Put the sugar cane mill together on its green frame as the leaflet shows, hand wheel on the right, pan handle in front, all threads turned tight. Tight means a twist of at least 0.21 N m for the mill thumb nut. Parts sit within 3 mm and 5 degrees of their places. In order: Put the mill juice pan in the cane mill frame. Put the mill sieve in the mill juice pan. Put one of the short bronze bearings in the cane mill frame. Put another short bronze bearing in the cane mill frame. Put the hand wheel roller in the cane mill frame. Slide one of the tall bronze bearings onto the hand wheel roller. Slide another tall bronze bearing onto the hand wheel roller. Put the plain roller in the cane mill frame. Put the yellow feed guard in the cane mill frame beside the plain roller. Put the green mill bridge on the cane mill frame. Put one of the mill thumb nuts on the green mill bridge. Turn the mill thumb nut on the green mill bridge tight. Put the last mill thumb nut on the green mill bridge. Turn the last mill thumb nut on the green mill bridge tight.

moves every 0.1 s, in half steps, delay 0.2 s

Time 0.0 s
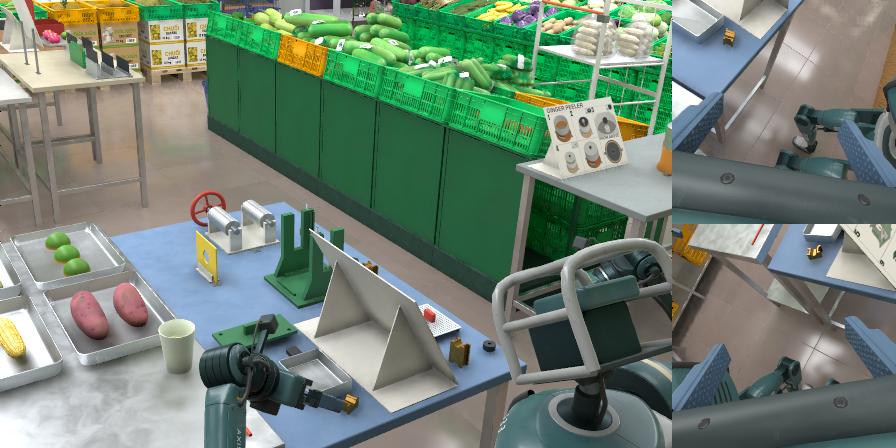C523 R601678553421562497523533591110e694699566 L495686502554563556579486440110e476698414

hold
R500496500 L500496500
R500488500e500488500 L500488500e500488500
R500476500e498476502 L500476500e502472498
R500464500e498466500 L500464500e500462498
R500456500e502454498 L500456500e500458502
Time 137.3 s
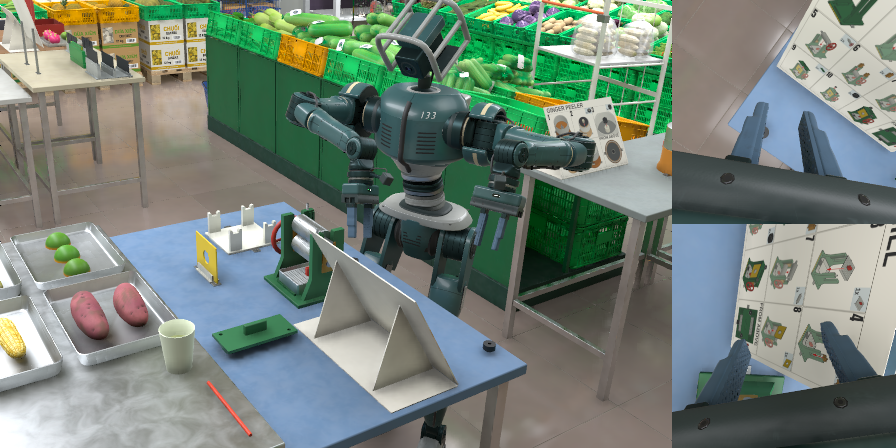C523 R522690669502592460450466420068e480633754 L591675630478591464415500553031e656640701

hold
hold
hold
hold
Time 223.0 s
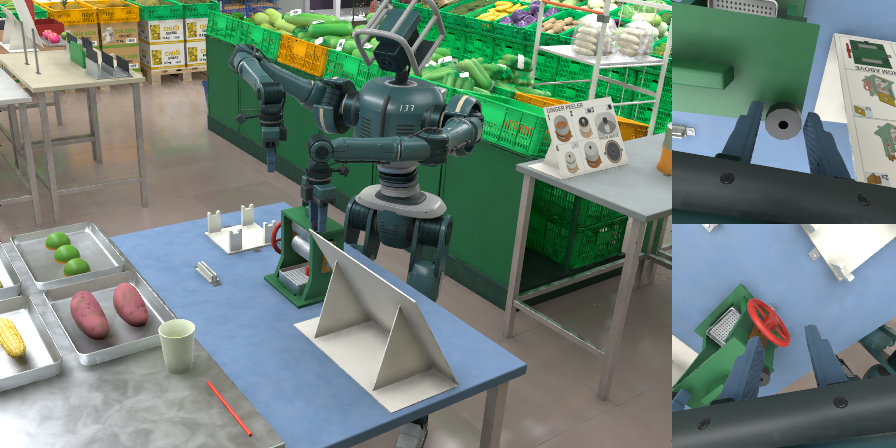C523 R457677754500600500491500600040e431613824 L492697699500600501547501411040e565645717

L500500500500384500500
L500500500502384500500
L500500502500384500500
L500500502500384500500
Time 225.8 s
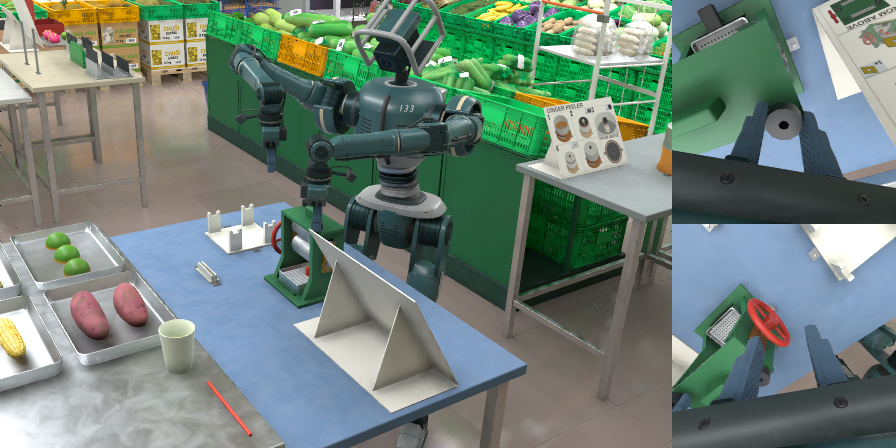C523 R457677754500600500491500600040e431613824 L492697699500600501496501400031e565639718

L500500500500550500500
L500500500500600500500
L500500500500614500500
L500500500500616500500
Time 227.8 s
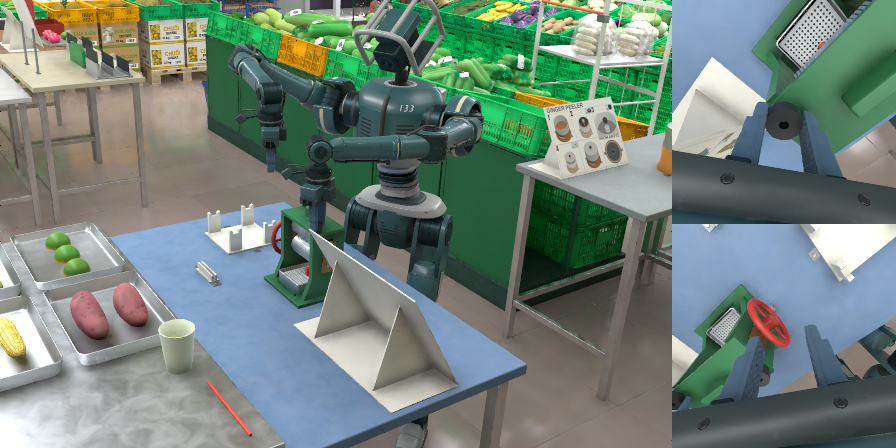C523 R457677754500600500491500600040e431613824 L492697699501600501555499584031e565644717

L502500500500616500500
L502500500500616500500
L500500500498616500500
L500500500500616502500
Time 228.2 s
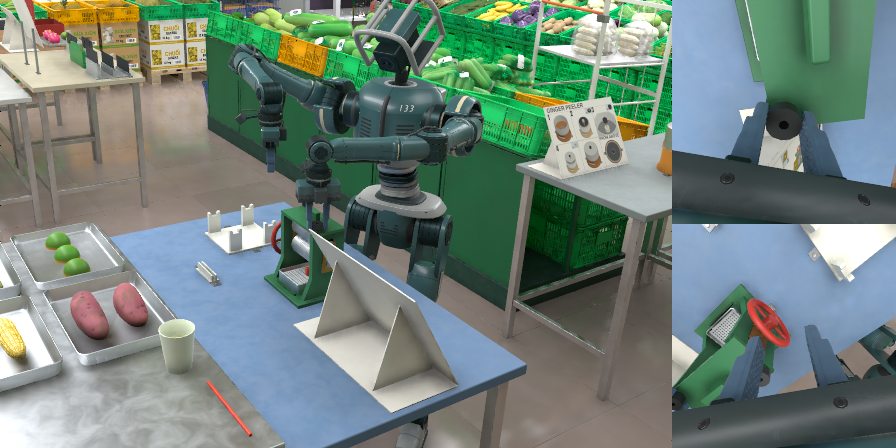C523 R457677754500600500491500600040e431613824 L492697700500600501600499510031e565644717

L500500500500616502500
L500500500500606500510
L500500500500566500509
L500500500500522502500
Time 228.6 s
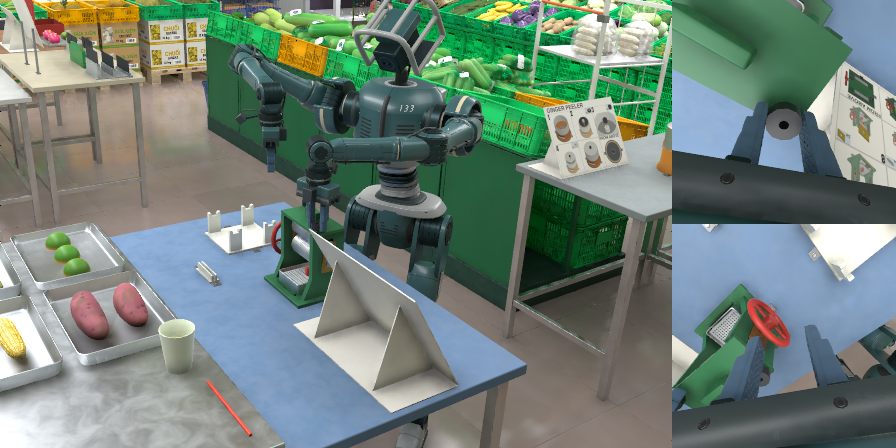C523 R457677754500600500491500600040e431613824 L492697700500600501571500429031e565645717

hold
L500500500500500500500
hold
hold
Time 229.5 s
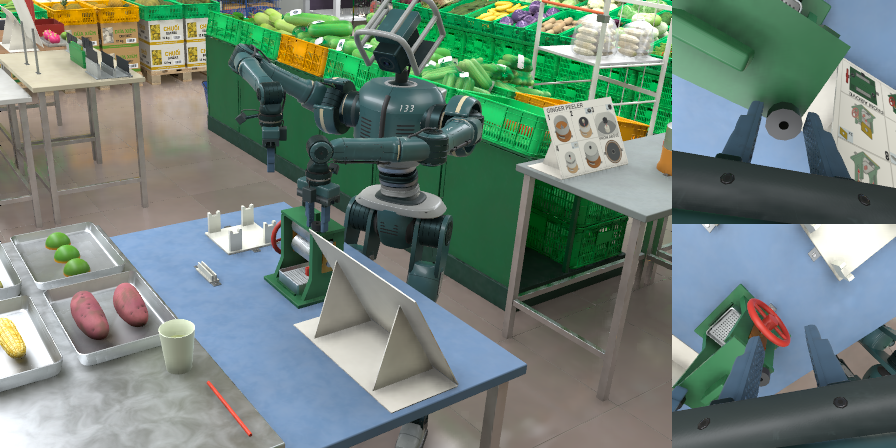C523 R457677754500600500491500600040e431613824 L492697700500600501582500443040e565645717

L500500500502386500500
L500500500502384500500
L500500500500384500500e500492500
L500500500500384500500
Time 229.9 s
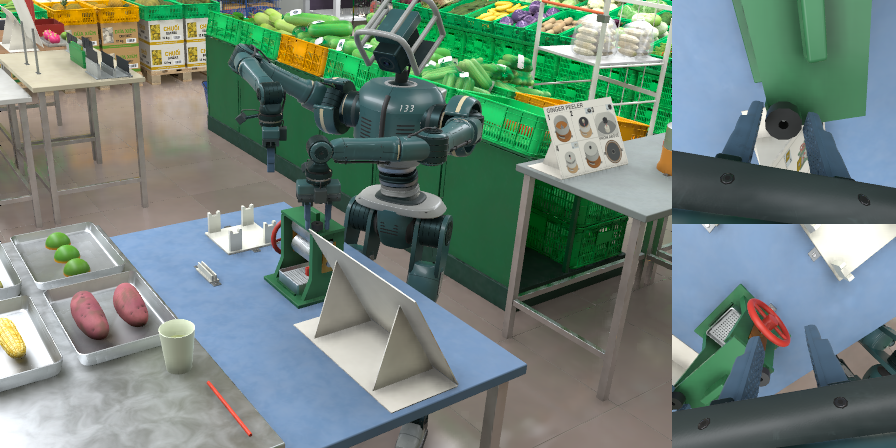C523 R457677754500600500491500600040e431613824 L492697699500600501596500527040e565645717

L500500500500384500500
L500500500500384500500
L500500500500386500500
L500500500500384500500
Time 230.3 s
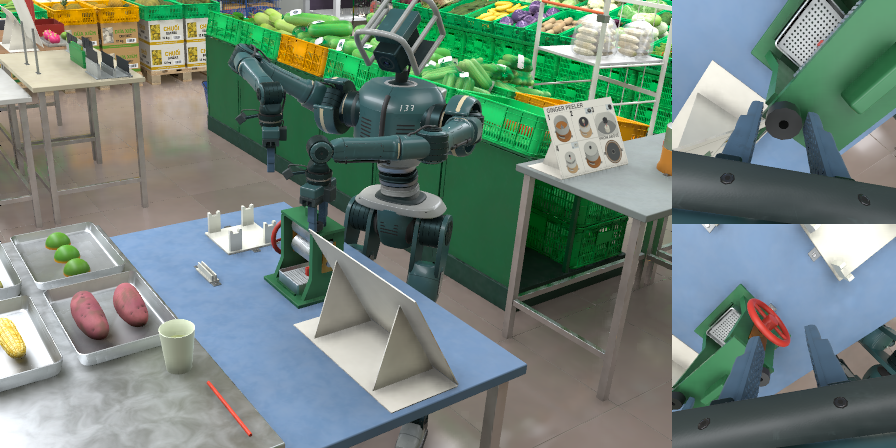C523 R457677754500600500491500600040e431613824 L492698699500600501540499592040e565644717

L500498500500382500500
L500500500500384500500
L500500500502386500500
L500500500502384500500
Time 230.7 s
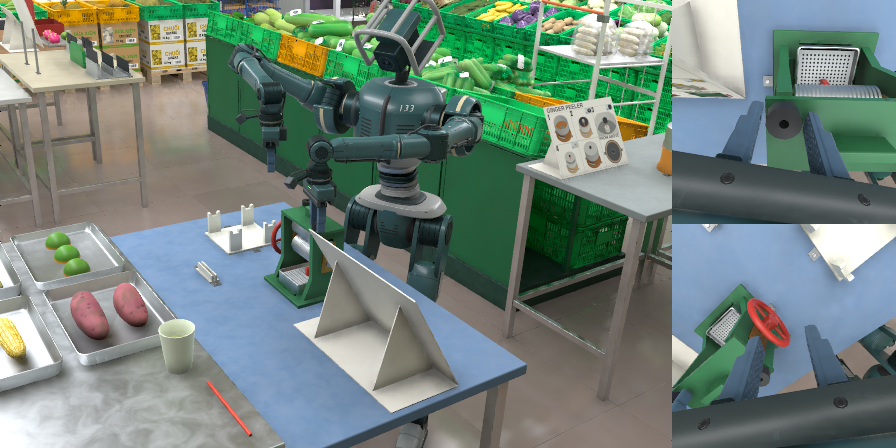C523 R457677754500600500491500600040e431613824 L492697700500600500454500589040e565643717

L500500498500384498500e500488504
L500500500500384498500
L500500500500384500500
L500500500500386500500
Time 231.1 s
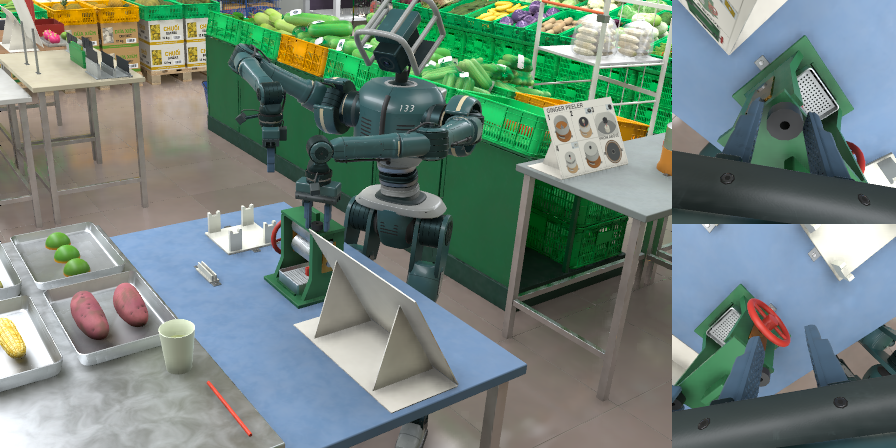C523 R457677754500600501491500600040e431613824 L492697699500600501402500520040e565642717

L500500500500384500500
L500500500500382500500
L500500500502384500500
L500500500502386500500
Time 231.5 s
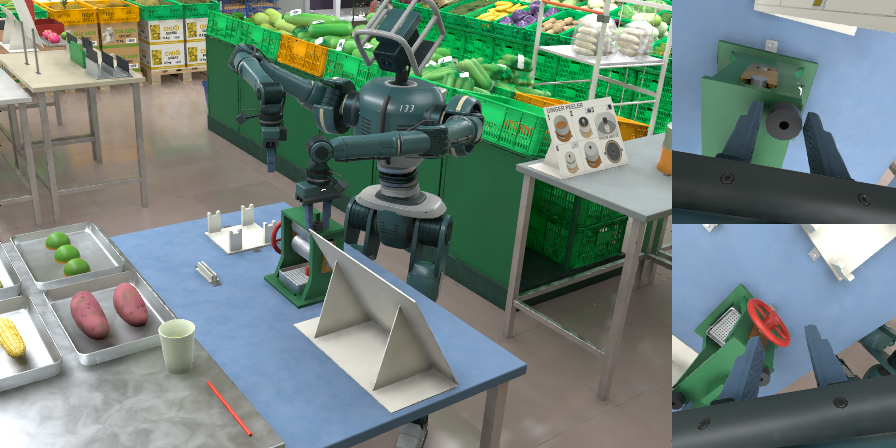C523 R457677754500600500491500600040e431613824 L492697699500600500423500437040e565640717

L500500500500394500480
L500500500500434500500
hold
L500500500
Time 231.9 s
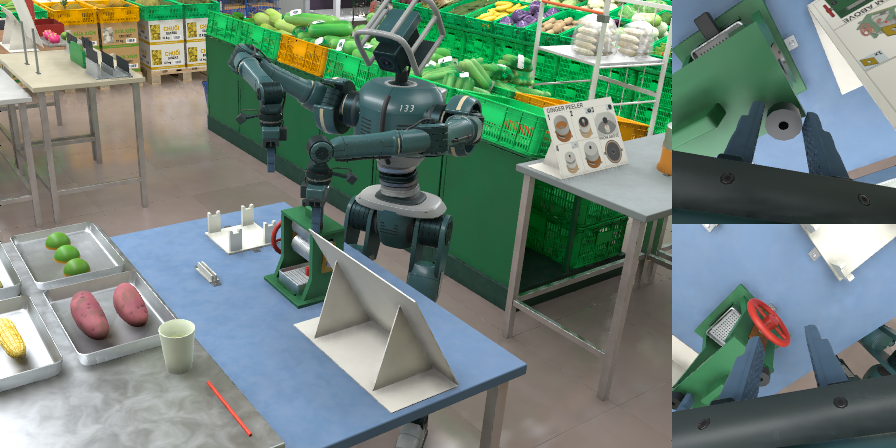C523 R457677754500600500491500600040e431613824 L492698699500600500492500400034e565639718

L500500500500500500500
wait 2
L500500500500548500500
L500500500500598500500
L500500500500614500500
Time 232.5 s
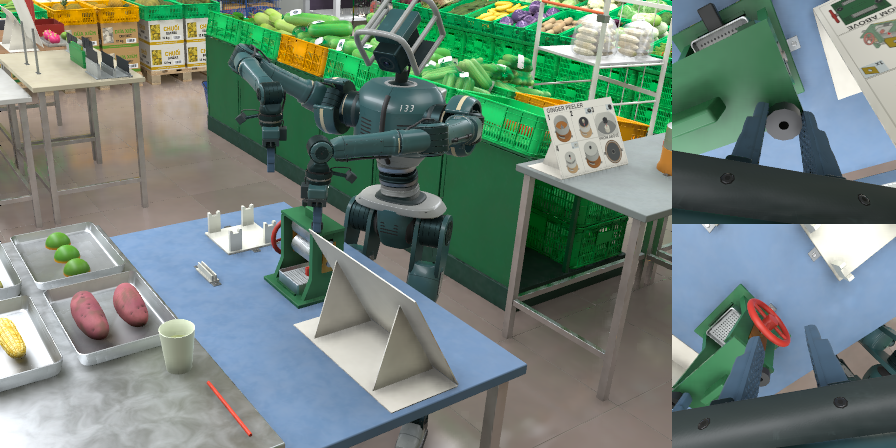C523 R457677754500600500491500600040e431613824 L492698699500600501496501400030e565639718

L500500500500616500500
L500500500500616500500
L500500500498616500500
L500500500498616500500
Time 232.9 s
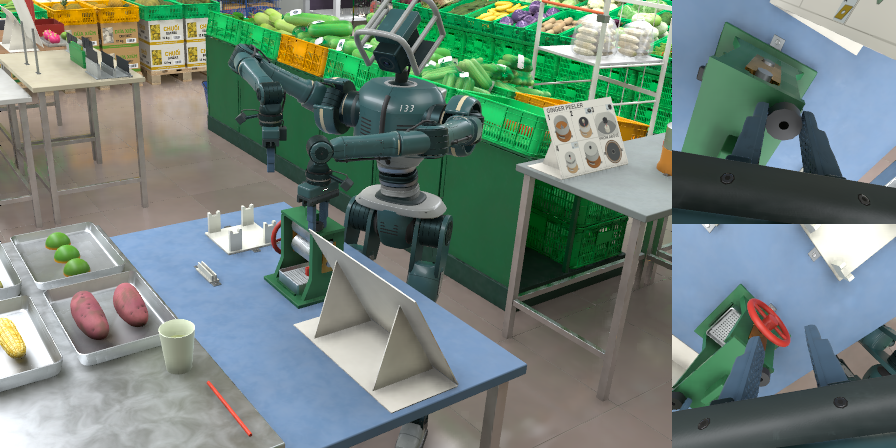C523 R457677754500600500491500600040e431613824 L492698699500600501425501434030e565641717

L500500500500616500500
L500500500500616502500
L500500500500616502500
L500500500500616500500
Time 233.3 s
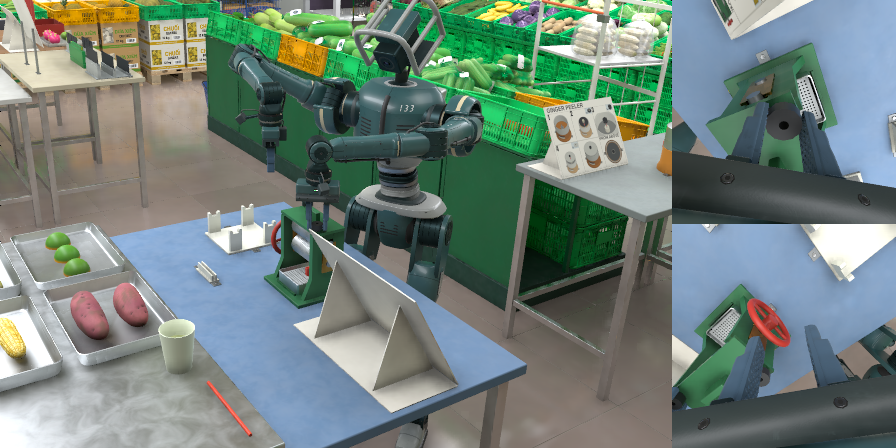C523 R457677754500600500491500600040e431613824 L492698699501600501401501516030e565642717

L502500500500618502500
L502500500500616502500
L502500500500616500500
L502500500500616500500
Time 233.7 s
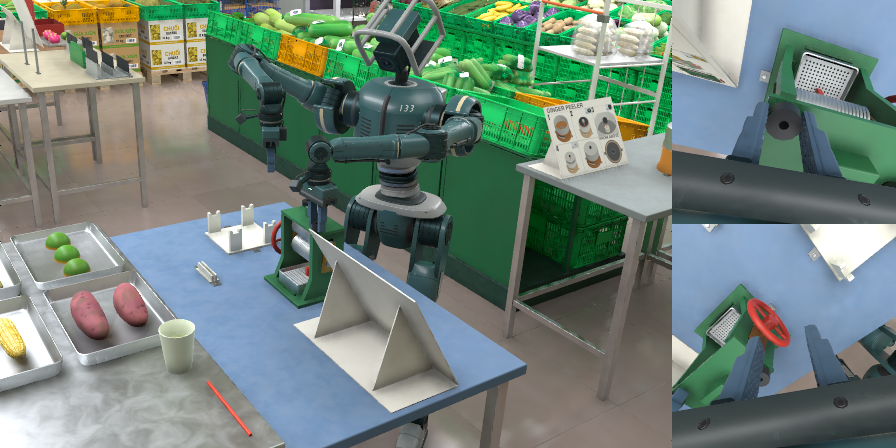C523 R457677754500600500491500600040e431613824 L492698699500600500450500587030e565643717

L502500500500616500500
L502500500500616500500
L502500500500616500500
L502500500500616500500
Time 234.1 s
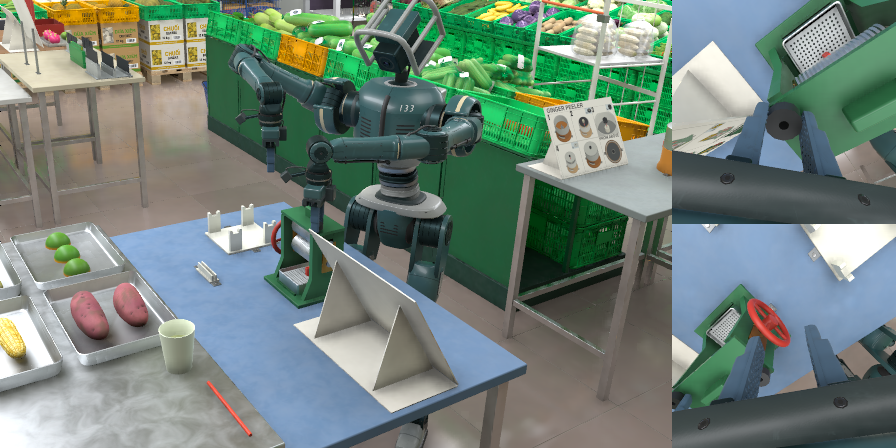C523 R457677754500600500491500600040e431613824 L492698699500600500536499593030e565644717

L502500500500616500500
L502500500500616500500
L502500500500616500500
L500500500500616500500
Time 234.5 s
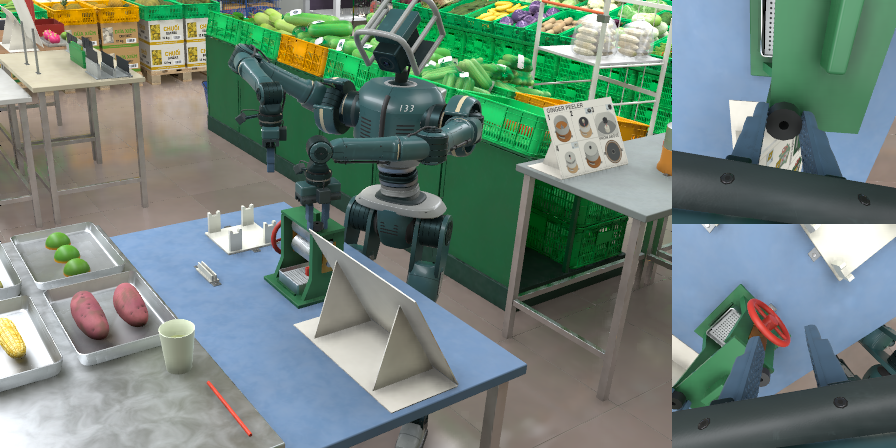C523 R457677754500600500491500600040e431613824 L492698700500600501595499532030e565644717

L500500500500616500500
L500500500500616502500
L500500500500608502510
L500500500500566500500
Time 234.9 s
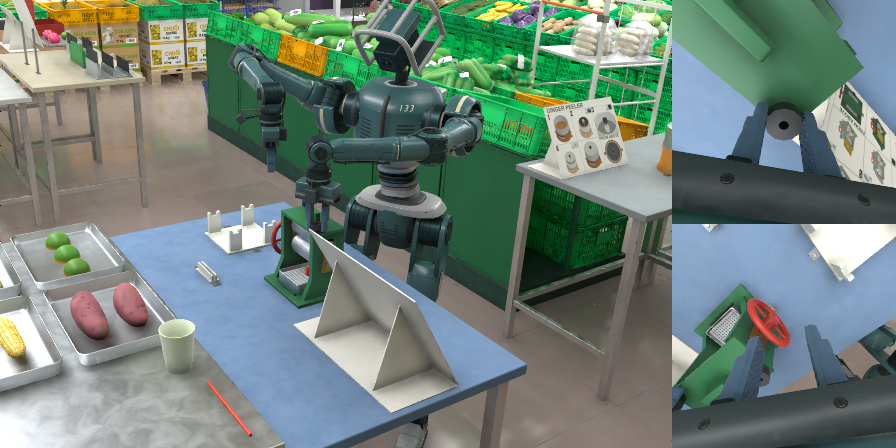C523 R457677754500600500491500600040e431613824 L492698700501600501585500447030e565645717

L500500500500524500500
L500500500
hold
hold
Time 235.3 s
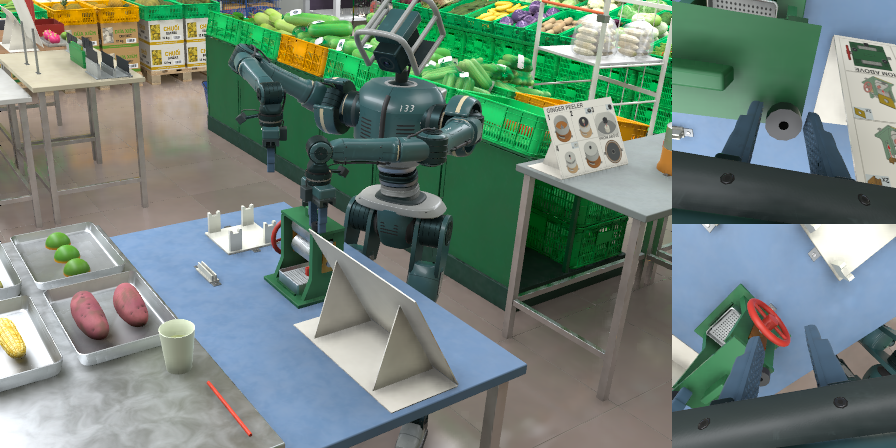C523 R457677754500600500491500600040e431613824 L492698700501600501547500412040e565645717

L500500500500452500500
L500500500500402500500
L500500500500386500500
L500500500500386500500
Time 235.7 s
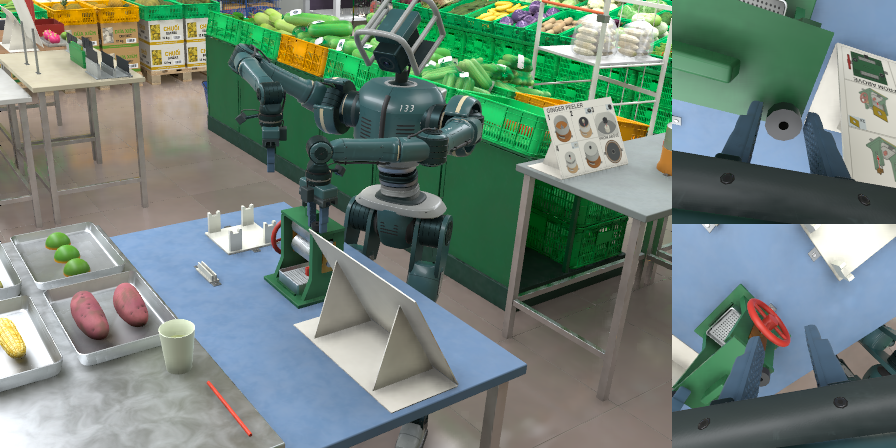C523 R457677754500600500491500600040e431613824 L492698700501600501567500426040e565645717

L500500500500386500500
L500500500500386500500
L500500500500386500500
L500500500500386500500e498492500
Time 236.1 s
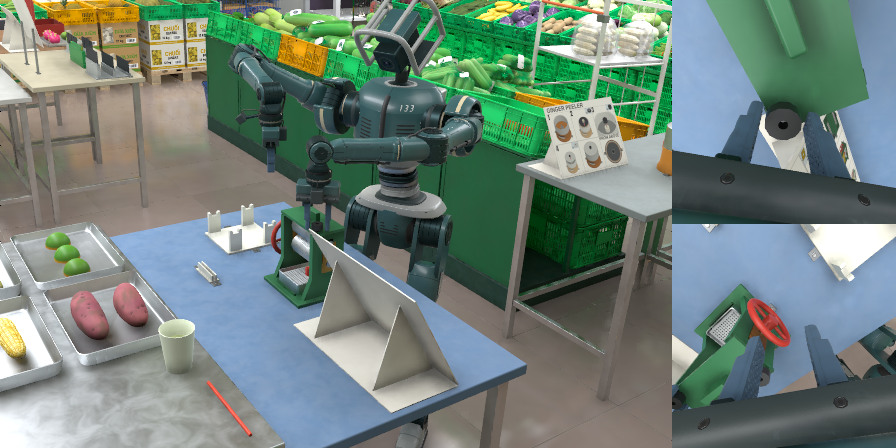C523 R457677754500600500491500600040e431613824 L492698699501600500600499504040e565645717

L500500500500386500500
L500500500500386500500
L500500500500388500500
L500500500500388500500
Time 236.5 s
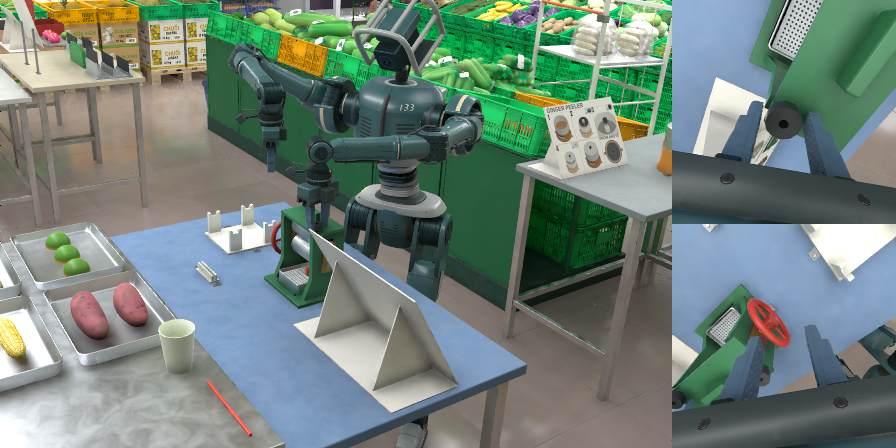C523 R457677754500600500491500600040e431613824 L492698699501600501561499580040e565644717

L500500500500386500500
L500500500500386500500
L500500500500386500500
L500500500500388500500
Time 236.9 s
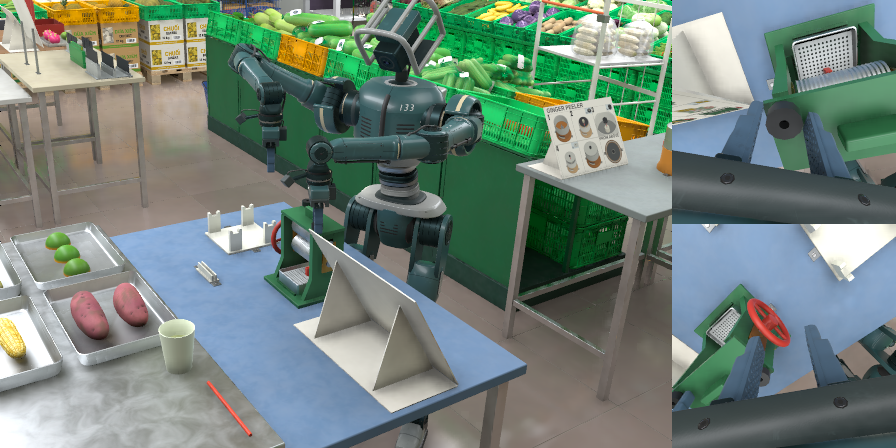C523 R457677754500600501491500600040e431613824 L492698699501600501478499598040e565643717

L500500500500388500500
L500500500500386500500e500486502
L500498500500386500500
L500498500500386500500
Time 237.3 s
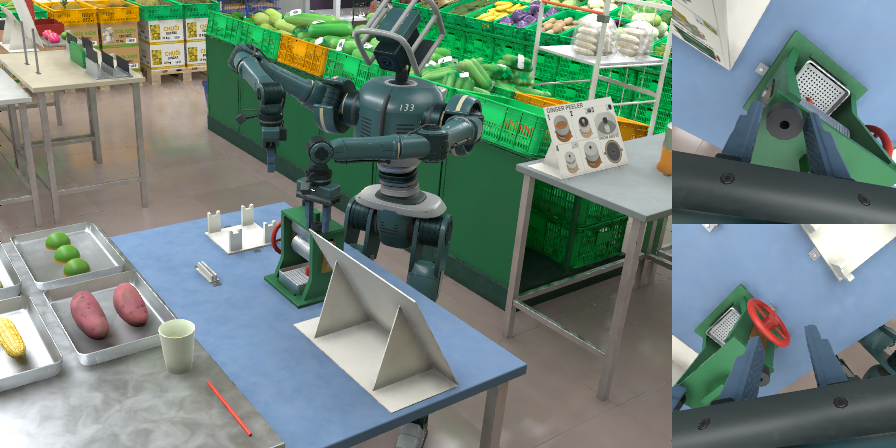C523 R457677754500600500491500600040e431613824 L492698700500600501412500547040e565643717

L500500500500386500500
L500502500502386500500
L500500500502386500500
L500500500500394500480
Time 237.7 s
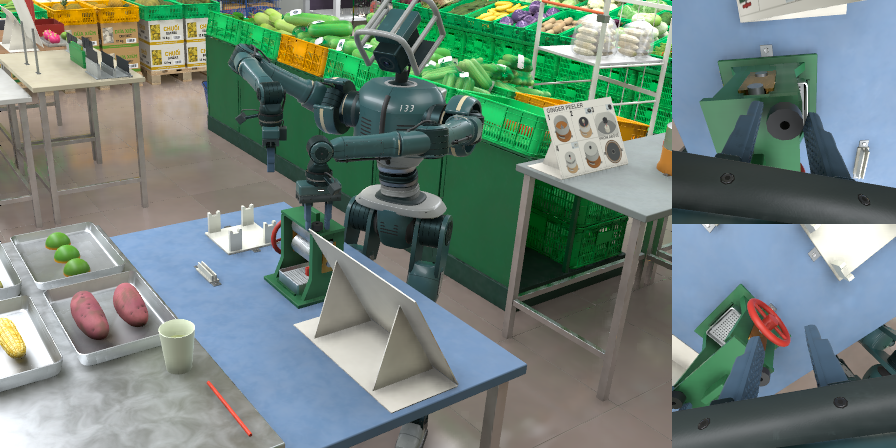C523 R457677754500600500491500600040e431613824 L492698699500600500408500462040e565640717

L500500500500434500500
L500500500
hold
hold
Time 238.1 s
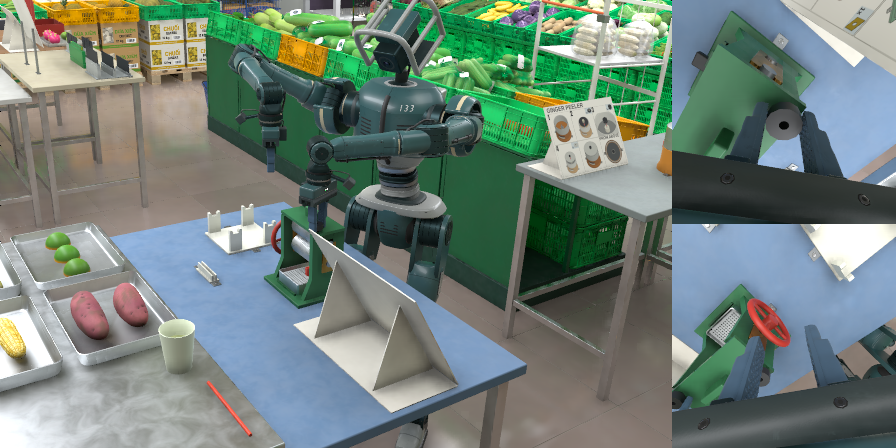C523 R457677754500600500491500600040e431613824 L492698699500600500447500415031e565640717

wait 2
L500500500500548498500
L500500500500596498500
L500500500500614500500
L500500500500614500500
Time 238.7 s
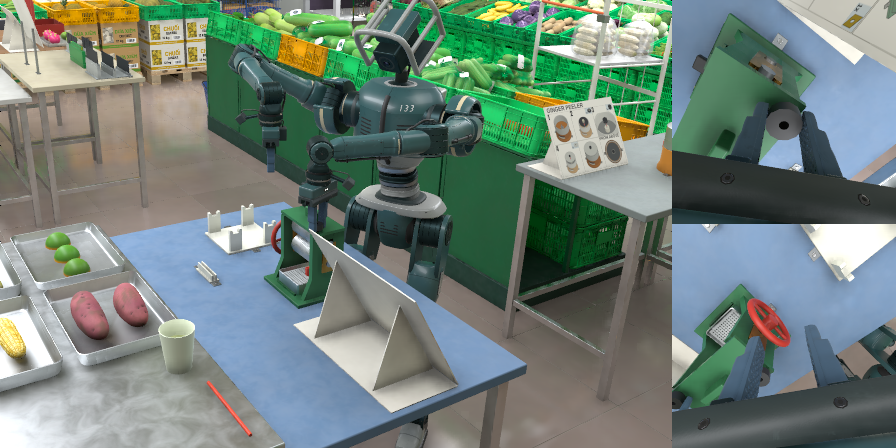C523 R457677754500600500491500600040e431613824 L492698699500600500435500424031e565640718

L500500500500614500500
L500500500500614500500
L500500500500614500500
L500500500500614500500
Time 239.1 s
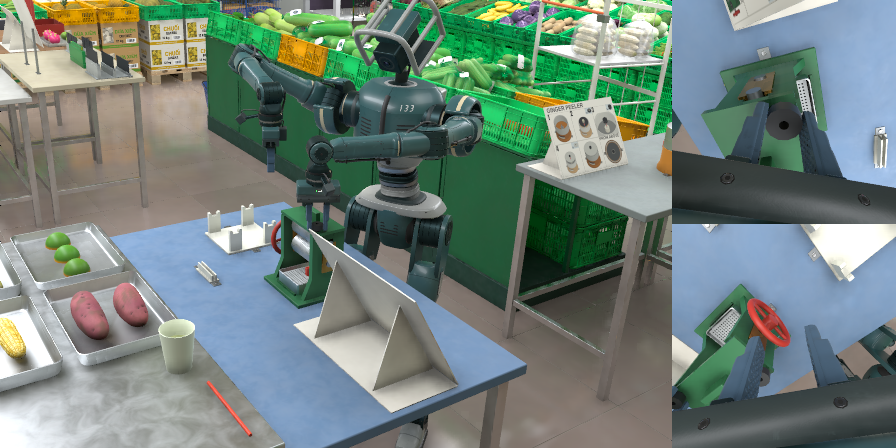C523 R457677754500600500491500600040e431613824 L492698699500600501400500500031e565641717

L500500500500614500500
L500500500500614502500
L500500500500614502500
L500500500500616502500
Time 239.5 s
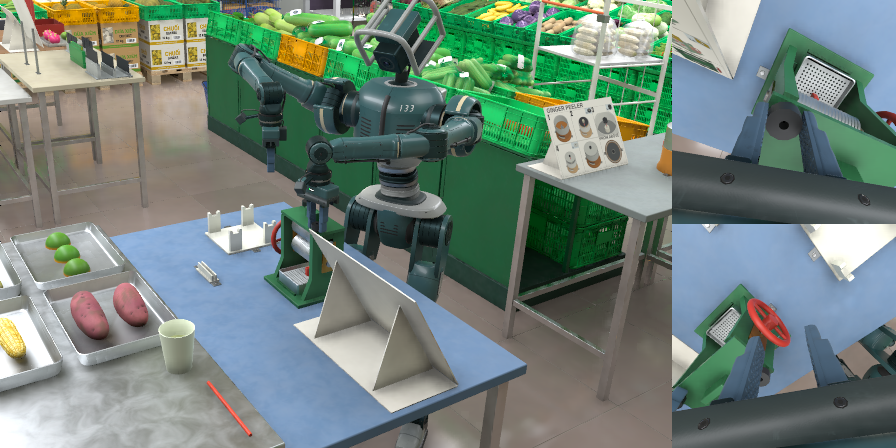C523 R457677754500600500491500600040e431613824 L492698699501600501436500577031e565643717

L500500500500614502500
L500500500500612502500
L502500500500614500500
L502500500500614500500
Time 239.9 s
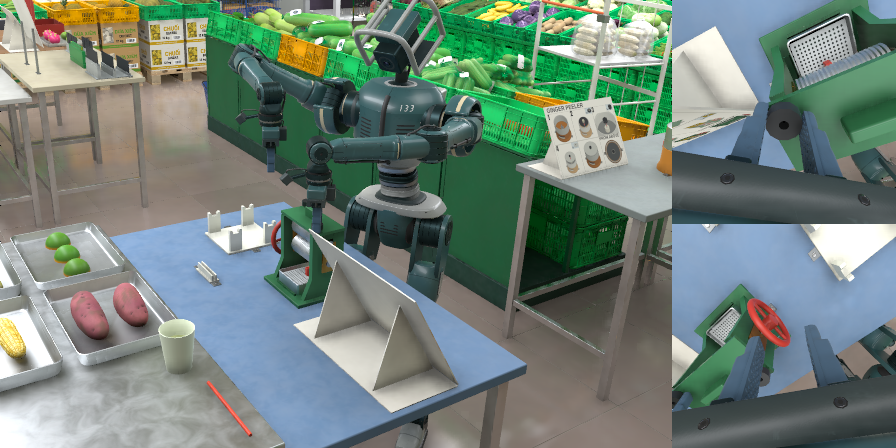C523 R457677754500600500491500600040e431613824 L492698699500600501518499598031e565643717

L500500500500616502500
L500500500500614502500
L500500500498614502500
L500500500498614502500
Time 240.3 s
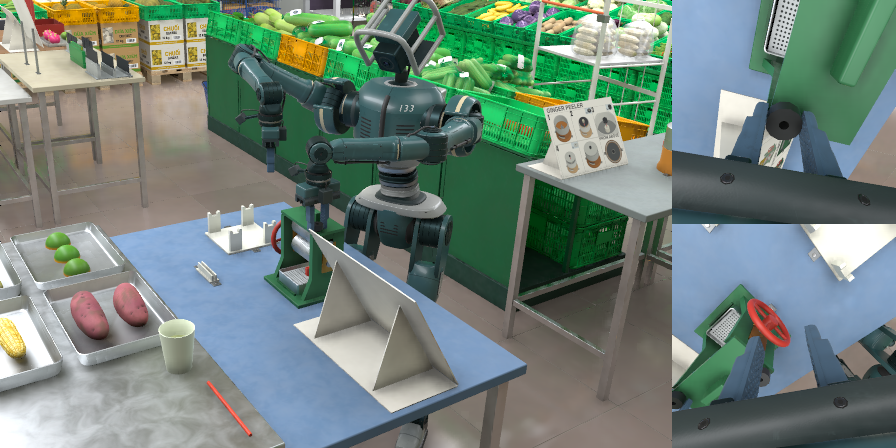C523 R457677754500600500491500600040e431613824 L492698699501600501587499550031e565644717

L500500500500614502500
L500500500500614500500
L500500500500612500500
L500500500500606502510
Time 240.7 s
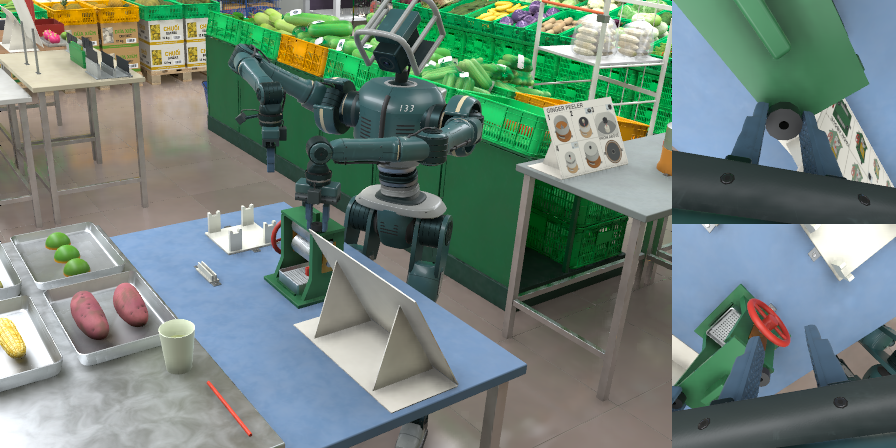C523 R457677754500600500491500600040e431613824 L492698699500600501594500465031e565645717

L500500500500566502500
L502500500500522500500
hold
hold
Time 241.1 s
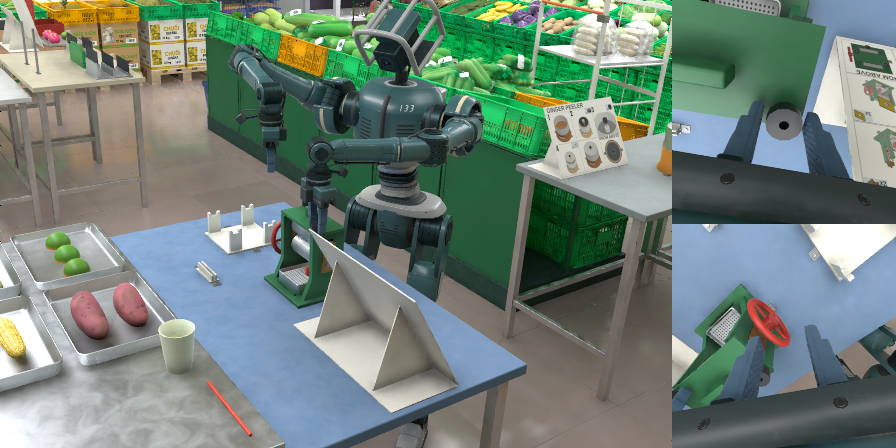C523 R457677754500600500491500600040e431613824 L492698700500600501548501412041e565645717

hold
L500500500500452500500
L500500500500402500500
L500500500500386500500
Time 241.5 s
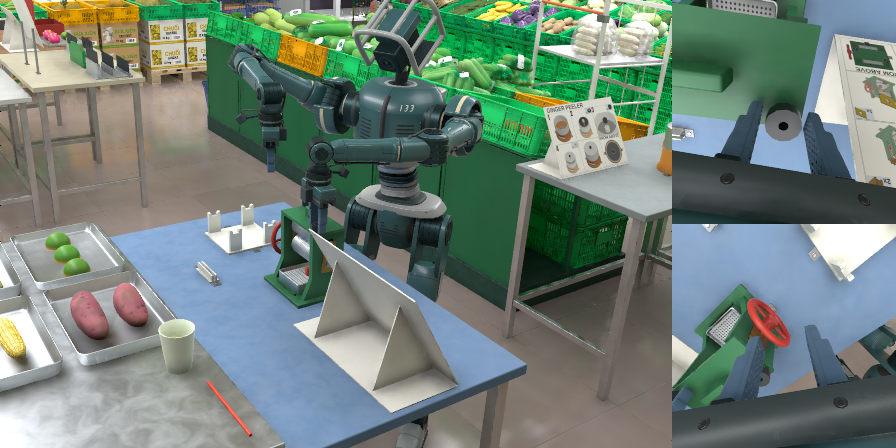C523 R457677754500600500491500600040e431613824 L492698700500600501551500414041e565645717

L500500500500386500500
L498500500502386500500
L498500500502384500500
L500500500500386500500
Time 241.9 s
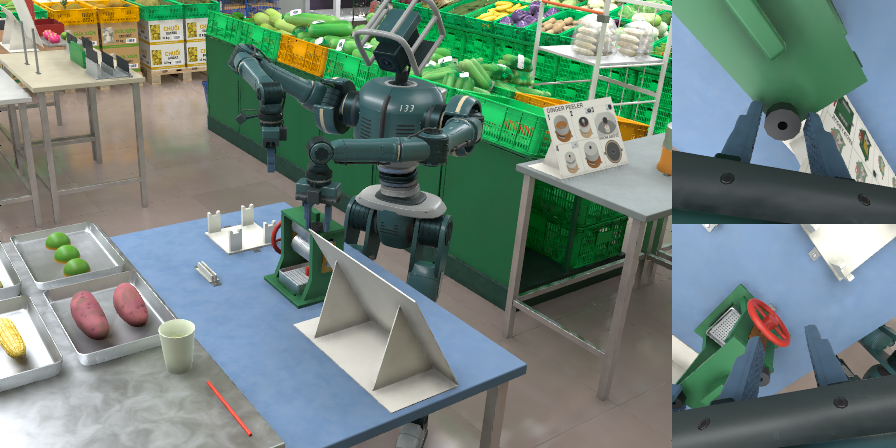C523 R457677754500600500491500600040e431613824 L492698699500600500598500482041e565645717

L500500500500386500500
L500500500500388500500
L500500500500386500500
L500500500500386500500e500492500
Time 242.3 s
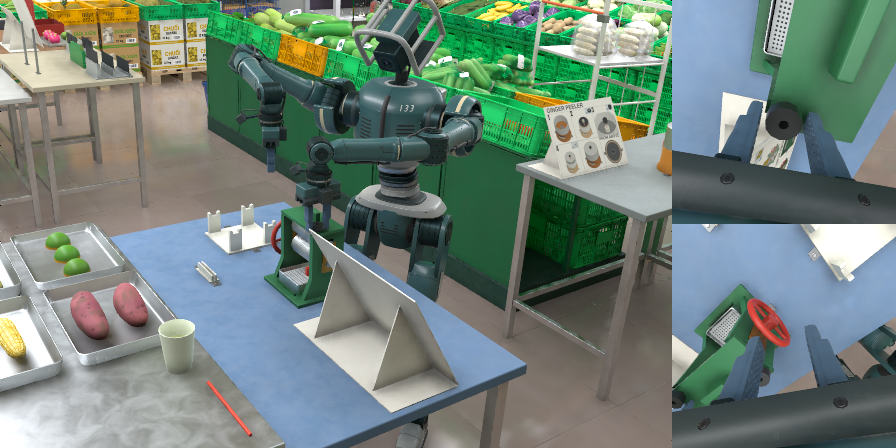C523 R457677754500600500491500600040e431613824 L492698699500600501577499564041e565645717

L500500500500386500500
L500500500500388500500
L500500500502388500500
L500500500502386500500
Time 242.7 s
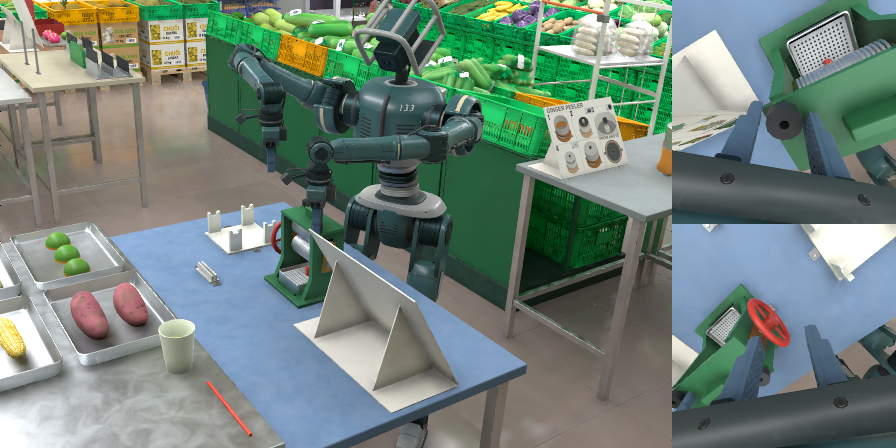C523 R457677754500600500491500600040e431613824 L492698699500600500500500600041e565644717

L500500500500386500500
L500500500500386498500
L500498500500384498500
L500498500500384500500
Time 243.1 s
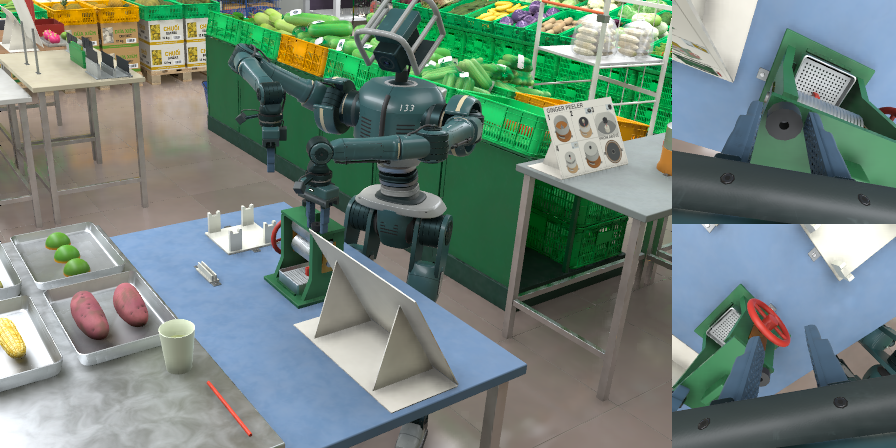C523 R457677754500600501491500600040e431613824 L492698699500600501424500565041e565643717

L500500500500386500500e502488502
L500502500500386500500
L500500500500386500500
L500498500502388500500
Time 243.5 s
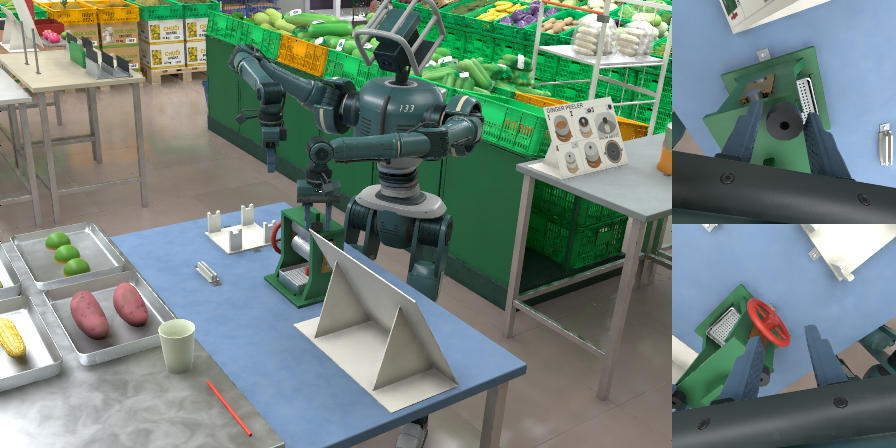C523 R457677754500600500491500600040e431613824 L492698699500600501402500483041e565642717

L500500500502394500479
L500500500500434500500
L500500500500476500500
L500500500
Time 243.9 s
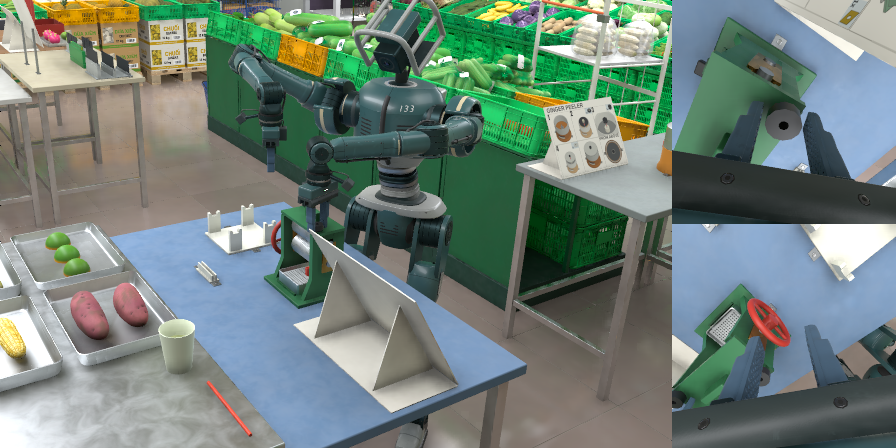C523 R457677754500600500491500600040e431613824 L492698699500600501443501418035e565640718

hold
hold
L500500500500546500500
L500500500500592500500
L500500500500608500500
